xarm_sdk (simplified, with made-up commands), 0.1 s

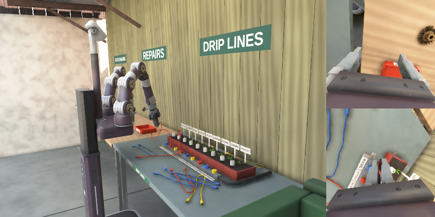R 392 18 182, 30 23 -93, 69 61 38, 11. L 323 434 155, 0 0 -100, 0 100 0, 94. Base. Camera -417 -1693 636, 45 88 -17, 89 -46 -4
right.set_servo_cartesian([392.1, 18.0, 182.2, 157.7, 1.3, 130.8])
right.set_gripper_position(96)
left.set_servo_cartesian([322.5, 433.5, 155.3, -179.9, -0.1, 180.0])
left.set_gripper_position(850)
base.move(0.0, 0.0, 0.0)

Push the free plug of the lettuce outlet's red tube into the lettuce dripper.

right.set_servo_cartesian([431.6, 10.9, 179.2, 161.4, 10.1, 131.0])
right.set_gripper_position(0)
left.set_servo_cartesian([322.5, 433.7, 155.2, -180.0, -0.1, 180.0])
base.move(0.1, 0.2, 0.0)
